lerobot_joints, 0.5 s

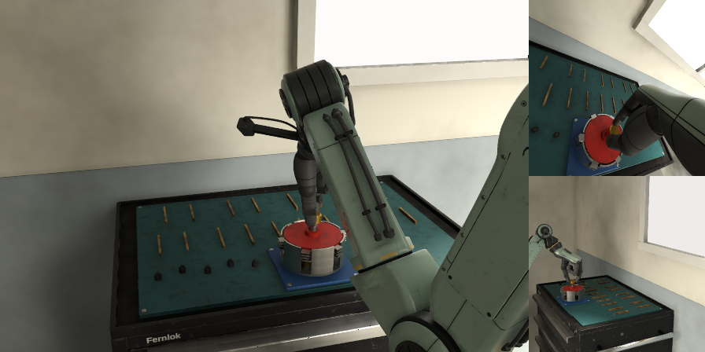R joints -11 10 129 -30 -110 32, 546 2 107, 1 -1 -100, 77 -64 2, 10, tips 20 35 149, 21 74 150, 9 53 78, -13 51 69. Torso joints 747. Base. Camera -142 362 476, 87 -34 -37, -37 -93 0
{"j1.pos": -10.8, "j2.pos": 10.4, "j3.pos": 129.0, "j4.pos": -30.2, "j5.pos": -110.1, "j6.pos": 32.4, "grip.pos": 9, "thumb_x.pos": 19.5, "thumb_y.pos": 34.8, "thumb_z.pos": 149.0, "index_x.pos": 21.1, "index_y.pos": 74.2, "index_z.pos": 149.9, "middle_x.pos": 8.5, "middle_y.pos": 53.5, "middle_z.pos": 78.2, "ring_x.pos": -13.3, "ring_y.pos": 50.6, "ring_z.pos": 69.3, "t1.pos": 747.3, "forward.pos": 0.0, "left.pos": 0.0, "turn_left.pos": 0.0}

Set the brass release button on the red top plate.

{"j1.pos": -10.8, "j2.pos": 9.0, "j3.pos": 127.9, "j4.pos": -29.9, "j5.pos": -108.0, "j6.pos": 33.7, "grip.pos": 0, "thumb_x.pos": 20.5, "thumb_y.pos": 41.5, "thumb_z.pos": 147.7, "index_x.pos": 21.9, "index_y.pos": 67.9, "index_z.pos": 148.2, "middle_x.pos": 8.5, "middle_y.pos": 53.6, "middle_z.pos": 77.7, "ring_x.pos": -13.3, "ring_y.pos": 50.5, "ring_z.pos": 69.4, "t1.pos": 747.3, "forward.pos": 0.0, "left.pos": 0.0, "turn_left.pos": 0.0}
